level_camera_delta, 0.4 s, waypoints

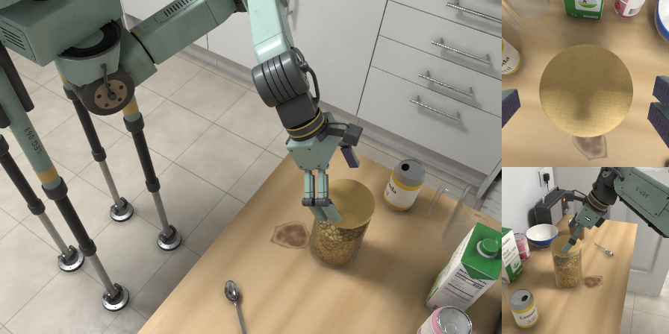R 169 646 463, 49 83 -25, -46 0 -89, 120. Camera 842, 1 78 63, 100 -1 0

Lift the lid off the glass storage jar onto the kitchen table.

R507518496500500500500
